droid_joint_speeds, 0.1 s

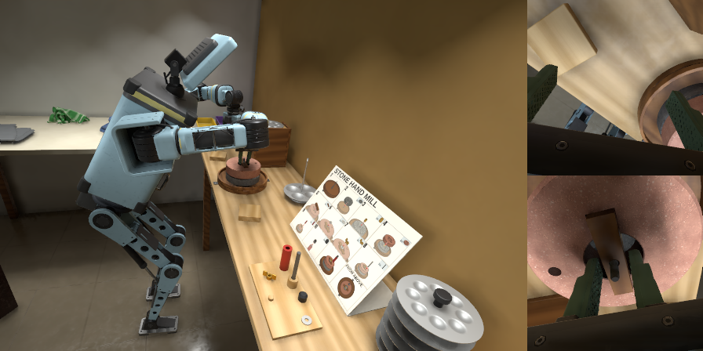R joints 128 6 -102 98 -79 66 -9, 422 87 917, -3 22 -98, -99 -13 1, 28. L joints 122 72 -84 131 97 -96 -83, 380 311 965, 0 0 -100, 61 -80 0, 110. Torso joints 392. Base. Camera 230 -1137 1476, 21 87 -45, 98 -18 11

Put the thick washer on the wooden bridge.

[0.08, 0.01, 0.09, 0.00, 0.09, 0.09, -0.01, 0.67, 0.00, 0.00, 0.00, 0.00, 0.00, 0.00, 0.00, 0.00, 0.000, 0.000, 0.000, 0.00]
